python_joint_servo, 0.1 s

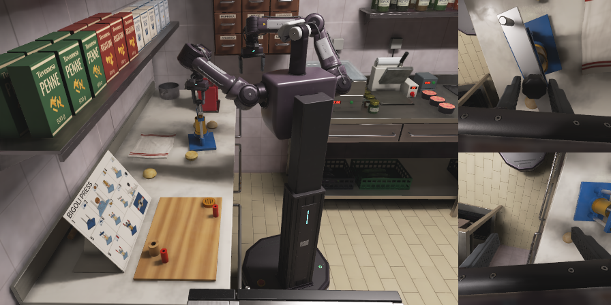R joints 149 -9 -118 73 -77 67 164, 439 74 430, 0 0 -100, 0 100 0, 110. L joints -34 133 31 96 -74 33 93, 492 365 266, 0 0 -100, 53 85 0, 41. Torso joints 829. Base. Camera -1238 679 973, 83 -23 -51, -28 -96 -2
right.servo_j([2.609, -0.161, -2.056, 1.266, -1.343, 1.163, 2.866])
right.gripper.move(0.110)
left.servo_j([-0.602, 2.329, 0.542, 1.670, -1.291, 0.576, 1.615])
left.gripper.move(0.041)
torso.move(0.829)
base.move(0.000, 0.000, 0.000)

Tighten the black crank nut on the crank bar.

left.servo_j([-0.576, 2.355, 0.494, 1.679, -1.249, 0.602, 1.301])
left.gripper.move(0.001)
